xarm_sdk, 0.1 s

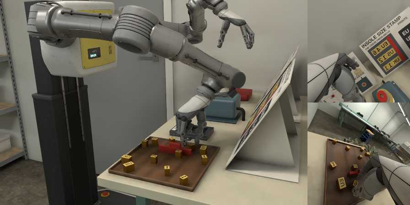R 565 -122 40, 0 0 -100, -62 -78 0, 13, tips 15 30 135, 16 72 136, 7 47 80, -11 44 71. L 592 284 304, 0 0 -100, -100 0 0, 104, tips 9 10 133, 25 -112 135, 6 -113 135, -11 -113 131. Base. Camera 902 -974 435, -46 84 -28, 88 47 -4
right.set_servo_cartesian([565.0, -122.2, 39.7, 179.8, 0.1, -38.7])
right.set_gripper_position(110)
right.move_thumb(15.1, 29.8, 134.5)
right.move_index(16.2, 72.2, 135.6)
right.move_middle(6.6, 46.7, 80.2)
right.move_ring(-10.5, 44.0, 71.5)
left.set_servo_cartesian([592.3, 283.8, 303.8, 179.8, -0.1, -89.9])
left.set_gripper_position(850)
left.move_thumb(8.8, 10.0, 133.1)
left.move_index(24.9, -112.4, 134.9)
left.move_middle(6.5, -112.6, 135.3)
left.move_ring(-11.3, -113.2, 131.3)
base.move(0.0, 0.0, 0.0)

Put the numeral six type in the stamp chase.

right.set_servo_cartesian([565.4, -122.7, 32.7, 180.0, 0.0, -38.7])
right.set_gripper_position(76)
right.move_thumb(15.6, 33.8, 134.5)
right.move_index(16.2, 68.2, 135.6)
right.move_middle(6.4, 46.7, 80.7)
right.move_ring(-10.5, 44.0, 71.6)
left.set_servo_cartesian([592.2, 283.9, 303.9, 179.9, -0.1, -89.9])
base.move(0.2, 0.1, 0.0)
